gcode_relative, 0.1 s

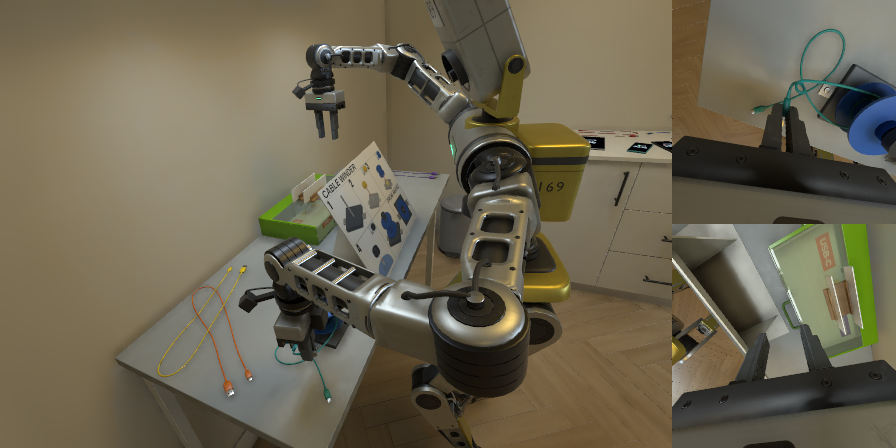R 451 -200 327, 0 0 -100, 91 -41 0, 40. L 374 369 74, -1 -1 -100, -1 -100 1, 7. Base. Camera 184 752 575, 24 -84 -49, -97 -22 -10

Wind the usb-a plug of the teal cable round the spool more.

T2 G91 G1 X-17.2 Y-7.8 Z0.1 A0.5 B0.2 C6.5 S0.0
